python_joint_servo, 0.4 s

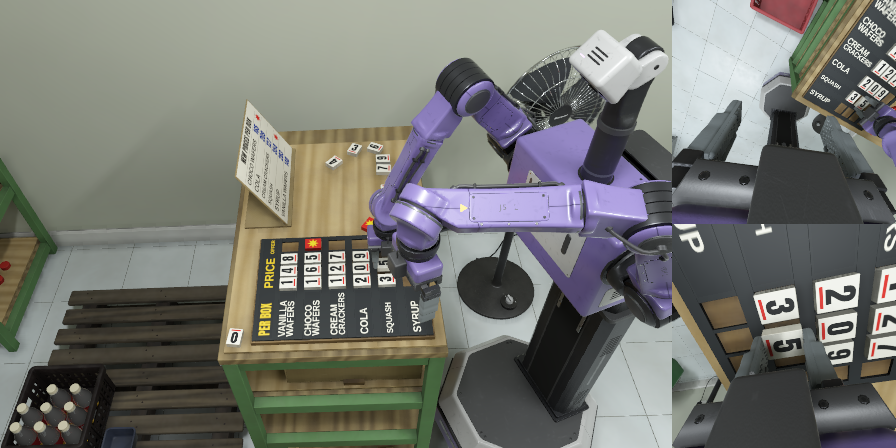R joints 146 -9 1 125 25 -25 -75, 405 -221 64, 1 0 -100, 94 -35 1, 43. L joints 159 3 28 78 20 -102 58, 500 100 404, 0 0 -100, 0 -100 0, 94. Torso joints 787. Base. Camera 801 624 1262, -20 -63 -75, -93 35 -5
right.servo_j([2.547, -0.165, 0.020, 2.177, 0.442, -0.433, -1.307])
right.gripper.move(0.043)
left.servo_j([2.780, 0.045, 0.486, 1.361, 0.350, -1.782, 1.019])
left.gripper.move(0.094)
torso.move(0.787)
base.move(0.000, 0.000, 0.000)

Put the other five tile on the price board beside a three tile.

right.servo_j([2.509, -0.156, 0.017, 2.169, 0.433, -0.400, -1.323])
right.gripper.move(0.033)
